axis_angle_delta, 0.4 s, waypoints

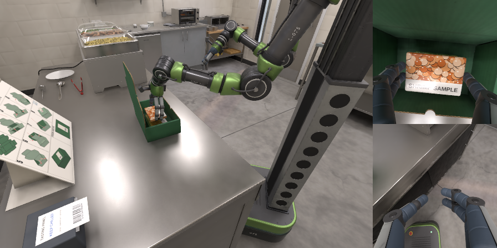R 496 -251 171, 59 0 -81, 0 -100 0, 25, tips 0 -22 145, 12 20 146, -12 21 147. L 633 223 75, 14 16 -98, 67 -74 -2, 110, tips 0 64 146, 12 -64 147, -12 -64 147. Base. Camera 272 872 537, 24 -76 -60, -96 -29 -1

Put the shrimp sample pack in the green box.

right position: 0.0 0.0 0.0; gripper: 2.6; thumb: 0.0 0.1 0.0; index: 0.0 0.0 0.0; middle: 0.0 0.1 0.0
left position: 0.0 0.2 -2.3; rotation: -0.43 -0.85 -0.31 0.3; gripper: 9.6; thumb: 0.0 -1.1 0.2; index: 0.0 0.9 0.2; middle: 0.0 1.0 0.2
base: 0.0 0.0 0.0
